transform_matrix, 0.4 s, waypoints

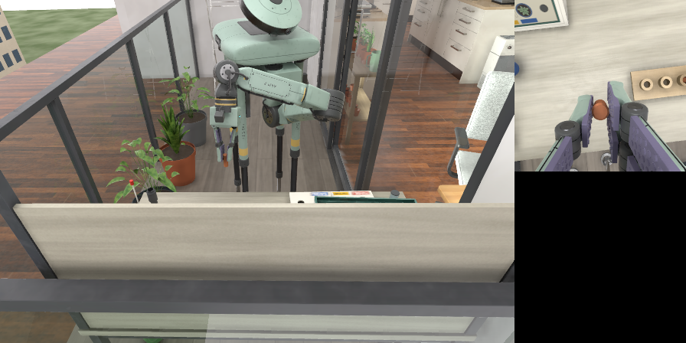R 605 -301 255, 32 -15 -94, -41 -91 1, 12. Base. Camera 1439 -415 807, -78 20 -59, 27 96 -3
matrix: 0.854 -0.410 0.320 0.605 -0.381 -0.912 -0.150 -0.301 0.353 0.006 -0.935 0.255; gripper: 0.012
base: 0.000 0.000 0.000

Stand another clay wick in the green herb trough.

matrix: 0.898 -0.287 0.332 0.648 -0.270 -0.958 -0.098 -0.161 0.346 -0.001 -0.938 0.220; gripper: 0.000
